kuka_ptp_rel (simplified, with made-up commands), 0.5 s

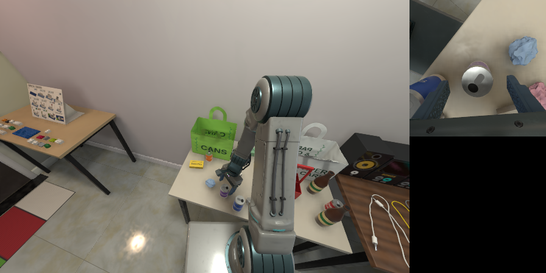R joints 1 29 1 140 30 20 32, 360 43 822, -11 18 -98, 88 48 -1, 80. Torso joints 513. Base. Head 1 44. Camera 7 152 1528, 72 1 -69, 2 -100 0

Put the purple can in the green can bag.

PTP_REL {A1 3.05, A2 6.90, A3 3.92, A4 -0.84, A5 2.69, A6 -6.24, A7 -3.16}
GRIP(41.5)
